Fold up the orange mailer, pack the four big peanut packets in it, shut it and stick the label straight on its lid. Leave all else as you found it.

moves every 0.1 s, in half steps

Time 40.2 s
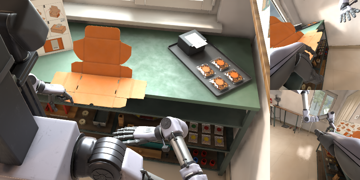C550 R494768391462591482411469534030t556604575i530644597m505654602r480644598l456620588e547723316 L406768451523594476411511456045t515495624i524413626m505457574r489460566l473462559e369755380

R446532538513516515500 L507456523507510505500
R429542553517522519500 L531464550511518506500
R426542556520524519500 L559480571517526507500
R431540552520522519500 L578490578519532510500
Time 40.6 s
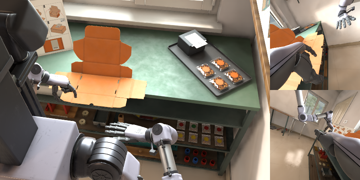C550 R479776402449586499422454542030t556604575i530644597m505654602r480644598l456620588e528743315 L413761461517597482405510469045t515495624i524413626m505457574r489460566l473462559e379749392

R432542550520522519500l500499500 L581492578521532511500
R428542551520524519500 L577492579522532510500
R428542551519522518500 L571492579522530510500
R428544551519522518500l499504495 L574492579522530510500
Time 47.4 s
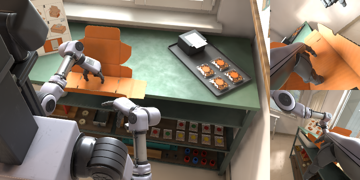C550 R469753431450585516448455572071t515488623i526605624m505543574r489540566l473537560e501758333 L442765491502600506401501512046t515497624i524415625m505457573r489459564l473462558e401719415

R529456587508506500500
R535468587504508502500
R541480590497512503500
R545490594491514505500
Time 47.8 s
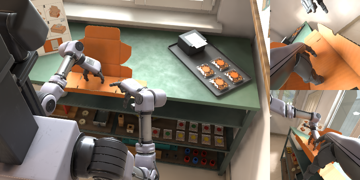C550 R477745452450584521453453574071t515488623i526605624m505543574r489540566l473537560e504754353 L442765491502600506401501512046t515497624i524415625m505457573r489459564l473462558e401719415

R546500593487514506500
R550510592483514508500
R552518591478516509500
R552528582472518511500
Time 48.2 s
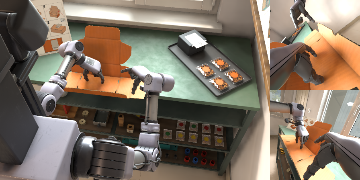C550 R488746473446583516463460584071t515488623i526605624m505543574r489540566l473537560e506746372 L442765491502600506401501512046t515497624i524415625m505457573r489459564l473462558e401719415

R550534573468518512500
R544540560468516512500
R537542547468516512500
R529546533468516512500
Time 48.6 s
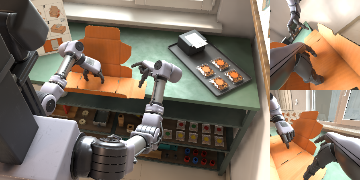C550 R498753487438578503477478595071t515488623i526605624m505543574r489540566l473537560e507734387 L442765491502600506401501512046t515497624i524415625m505457573r489459564l473462558e401719415

R523546522468514512500
R505544514470510511500
R483536508475506509500
R457524506486502505500
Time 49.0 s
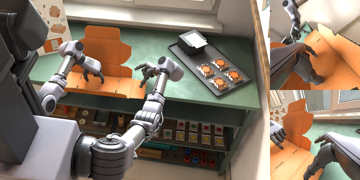C550 R499761491430571491485498599071t515488623i526605624m505543574r489540566l473537560e506725396 L442765491502600506401501512046t515497624i524415625m505457573r489459564l473462558e401719415

R442512504496498501500
R448506487501494499500
R462508470506490500500
R474508456507488502500
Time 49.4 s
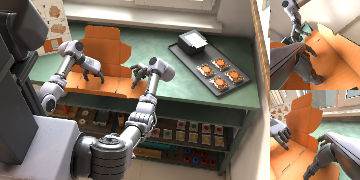C550 R488763490430571489481498598071t515488623i526605624m505543574r489540566l473537560e501729395 L442765491502600506401501512046t515497624i524415625m505457573r489459564l473462558e401719415

R481508449507486502500
R488508451507488502500
R490506453506492503500
R490506456506494503500i500497501
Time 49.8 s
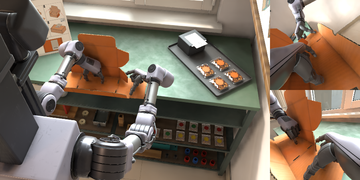C550 R485764481431571487474492596073t515488623i526608623m505543574r489540566l473537560e501737386 L442765491502600506401501512046t515497624i524415625m505457573r489459564l473462558e401719415

R491506460506496503500i500495502
R491506463504500502500
R489504467503508503500i500495501
R486504472501520501500
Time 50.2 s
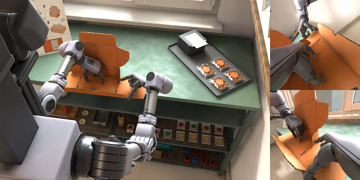C550 R483764474430570491476488596071t515488623i526604625m505543574r489540566l473537560e501744377 L442765491502600506401501512046t515497624i524415625m505457573r489459564l473462558e401719415

R484504479500530500500
R481502485499536501500
R481502490499536501500
R484498506494528503500t505503502i500499500
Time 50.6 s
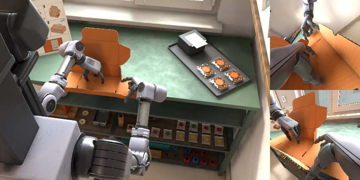C550 R481764472430571508500488599074t509484620i526602625m505543574r489540566l473537560e494752366 L442765490502600506401501512047t514499624i524417625m505457573r489459564l473462558e401719415

R489496523489522502500t509505503i500497501 Lr500500501
R491496532486518502500t510507504i499496501
R489496529486514502500t512508504i500496502
R479500522490510501500t512509503i499496501
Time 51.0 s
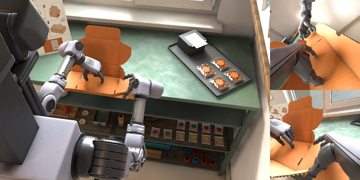C550 R482762478430571510512498599070t512486622i525598626m505543574r489540566l473537560e490750372 L442765490502600506401502512047t512500624i524419625m505457573r489459565l473462558e401719415

R470504514494508500500t510506502i500496501
R471502507499506501500t504502500
R473500503500502503500t501498499
R469502501500500503500t499495498
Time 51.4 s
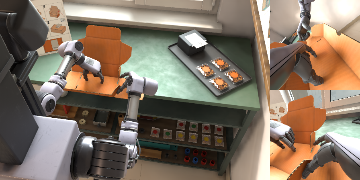C550 R476762481429570511515500599064t520490623i525594627m505543574r489540566l473537560e485749374 L442765490502600506401501512047t513499624i524417625m505457573r489459565l473462558e401719416

R463504504500500506500t498493498i500501500
R460504504501500507500t498495498
R456504502501500507500
R455506500500500506500t499499499
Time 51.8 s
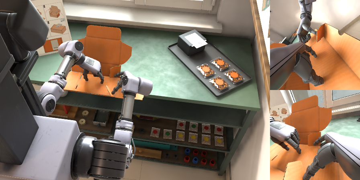C550 R468762482426566512515500599071t516483620i525595627m505543574r489540566l473537560e479749375 L442765490502600506401501512047t513499624i524417625m505457573r489459565l473462558e401719416

R460506501500500506500t500499500i500501499
R475506499i500502499
R496504496
R533496489499498496500t499500500
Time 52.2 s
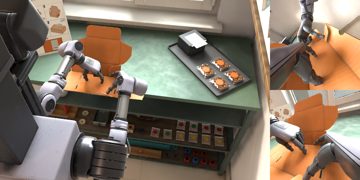C550 R463762483424565511515500599071t516483621i525596626m505543574r489540566l473537560e476749375 L441765491502600506401501512047t513498624i524417625m505457573r489459565l473462558e401719415

R569490484499496490500i500501500
R585488480498496486500
R579488480498496486500t499503502i500503500
R549494486t500504502i501507499
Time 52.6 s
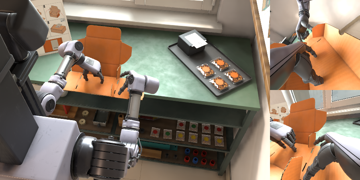C550 R479760479430571509512500599072t515484621i525597626m505543574r489540566l473537560e488748375 L442765491502600506401501512047t513498624i524417625m505457573r489459565l473462558e401719415

Rt500504502
Ri500505499
R499502496
hold
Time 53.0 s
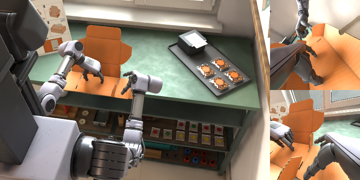C550 R481760479431572508512500599071t515488623i526603625m505543574r489540566l473537560e490748375 L441765491502600506401501512047t513498624i524417625m505457573r489459565l473462558e401719415

hold
R513474494503492494500t500504501i500499500 L496530490
R522446491508482490500t500508501i499496500 L497524494
R507432496509474486500t500510501i499493500 L499518496
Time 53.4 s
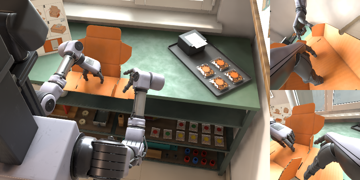C550 R483754478433574506505497600065t515491624i525599626m505543574r489540566l473537560e493747377 L441765491502600506401501512046t513498624i524416625m505457573r489459565l473462558e401718416

R483434502511470485500t500512501i499493499 L499512499
R467436505511468485500i499494499 L499506501
R469444504511468485500i499494499 L500496503
R471452504512470484500t500502498i500497500 L501478501
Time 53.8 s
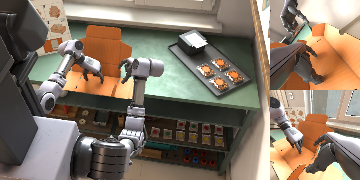C550 R479740479442581498482489598049t515503625i524591626m505543574r489540566l473537560e492740386 L441764491501600505401501512045t514495625i524414626m505457573r489459565l473462558e401717417

R470458505512470484500t500500499i500496500 L499458501499498499500i500498500m500500502r500501501l500500501
R468466507512468484500t500499500i500499500 L482444495496494493500
R476478506508474488500t500507500i499491500m500500499r500500499l500501498 L474450492495492491500i500499500l500500501
R487492501503488494500t500501500i500499500m500501500l500500499 L483476493
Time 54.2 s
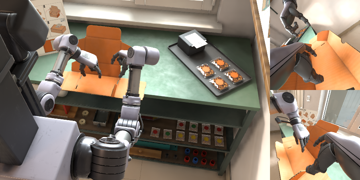C550 R473733480453588494459485590046t515504625i524586626m505544574r489540566l473537560e488734394 L439753490505600503400505508045t515495625i524413626m505457574r489460566l473462559e399719416

Rt500509500i499493500m500500499r500500499l500500499
Rt500498500i501504500m500500501r500500501l500500501
Rr500500501 L500502500499500499500
hold
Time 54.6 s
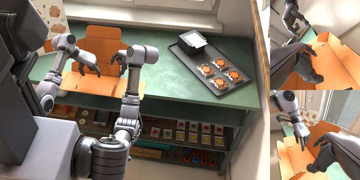C550 R473733480453588493458485590042t515507625i524585626m505544574r489540566l473538560e487733394 L438753490506600502400506508045t515495625i524413626m505457574r489460566l473462559e398719416

hold
hold
R498498504501498499500 L497494500499498499500
R493494507503492494500 L489484497497496497500
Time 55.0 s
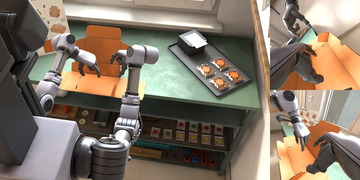C550 R473733480454588493458485589045t515506625i524587626m505544575r489540566l473538560e487733395 L438752490507600502400507507045t515495625i524413626m505457574r489460566l473462559e398719416

R483490508508482490500 L468462488492490488500
R473492506509474486500 L449444482487484479500
R467498503511470485500 L441450488483478478500
R467502505512470484500 L445472501480476483500
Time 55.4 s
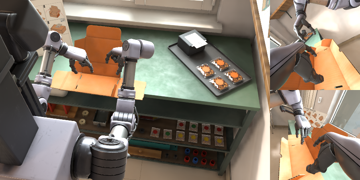C550 R468731481464593492441484579045t515506625i524587626m505544575r489540566l473538560e483729399 L429743487519598495402518495045t515495625i524413626m505457574r489460566l473462559e389725416

R470510505512470484500 L454494515478474488500
R470518505512468484500 L460508525477472489500
R469528504512468484500 L460514528478470490500
R467534503512468484500 L460516528478470493500
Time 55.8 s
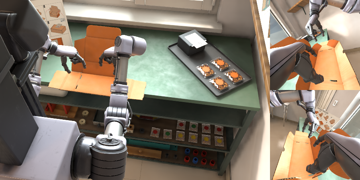C550 R462735483477597494422486561045t515506625i524587626m505544575r489540566l473538560e476725402 L420743491529594484407523471045t515495625i524413626m505457574r489460566l473462559e379725418

R469540501512470484500 L462516526478472493500
R470546503512470484500 L462516526479472492500
R470556503512470484500 L460518528479472492500
R470564503512470484500 L460518528479472492500
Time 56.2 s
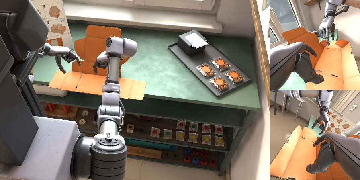C550 R455746484491600499409492540045t515506625i524587626m505544575r489540566l473538560e470724402 L412746497538589474417521448045t515495625i524413626m505457574r489460566l473462559e371724420

R472572501512472484500 L462518526478472493500
R474574501511474485500 L462520526479472495500
R483566499506484492500 L462524526481472493500
R494554500503494497500 L462526523479472492500
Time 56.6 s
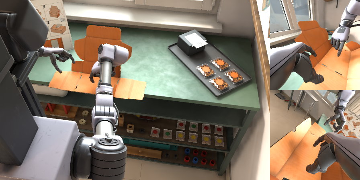C550 R450761484500600505403499523045t515506625i524587626m505544575r489540566l473538560e465724401 L404751503549582469431514429045t515495625i524413626m505457574r489460566l473462559e366721421

R499540496 L460530525478472493500
R499524493 L462534526479472495500
R499528487 L462544526481472493500
R499534484 L463552522481474493500
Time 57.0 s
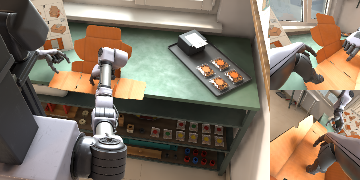C550 R450765484500600507402499522046t515505624i524587626m505544575r489540566l473538560e464725400 L396758509560574468448505415045t515495625i524413626m505457574r489460566l473462559e362716424

R499536484 L475538511486482496500
L492514500
Rt500502500i500502500
Rt500503500
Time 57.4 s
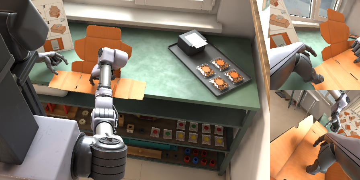C550 R450765484500600507402499522046t515504624i524586625m505544575r489540566l473538560e464726400 L393762511563570468455500411045t515495625i524413626m505457574r489460566l473462559e361712427

hold
Ri500502501
Rt500503501 Lt500505500i500495500
Ri500502501 Lt501508500i501492500
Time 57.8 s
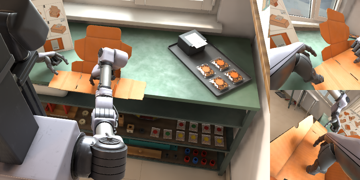C550 R450765484500600507402498522046t515505624i524587626m505544575r489540566l473538560e464726400 L394762511563571468455500411048t515497625i524410626m505457574r489460566l473462559e361712426

Rt500503501 Lt500511500i501489500
Rt500503501 L500502494t500511499i501489500
L510502493500502500500t500510498i501490499
Ri500503500 L526502490
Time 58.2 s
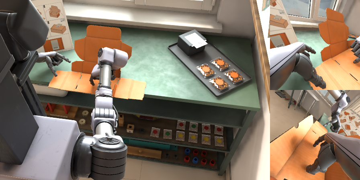C550 R450765484500600507403499522045t515505625i524586626m505544575r489540566l473538560e464726400 L395762511563571468454500411069t515510624i526396625m505457574r489460566l473462559e362712427

Rt500504500 L545504487500504500500
Rt500502500i500501500 L558506483
Rt501505500i500495500m500500498r500500499l500500499 L552504477501506499500
Rt500510500i499490500m500500497r500500497l500500497 L529506460503510497500
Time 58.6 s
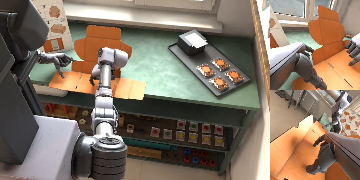C550 R450765484500600507402499522046t515505624i524587625m505544574r489540566l473538559e464726400 L406762508562571466451502413071t515512623i526395625m505457574r489460566l473462559e367718423

Rt500508500i499492500 L510506448504514496500
Rt500507501i499495501m500500497r500500497 L500508443506514495500
Rt501506501i500497501m500500497r500500497l500500498 L497508446506512495500
Rt501505501i500498501m500500497 L496508447504508496500
